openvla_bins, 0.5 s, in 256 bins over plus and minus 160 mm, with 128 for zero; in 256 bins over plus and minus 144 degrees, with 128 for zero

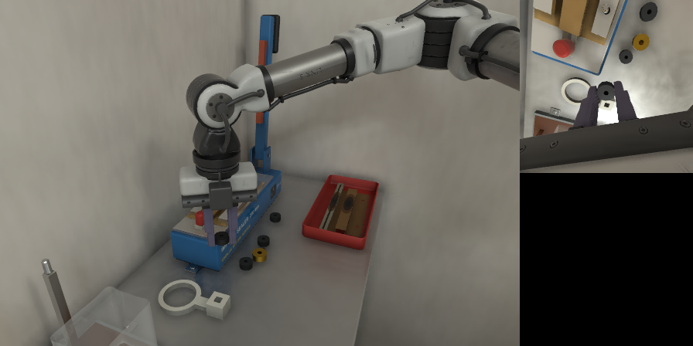R -63 104 564, 0 90 43, 98 -8 17, 23. Base. Camera 428, 0 -90 -43

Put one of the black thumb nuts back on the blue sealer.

96 77 182 128 123 126 30 128 128 128
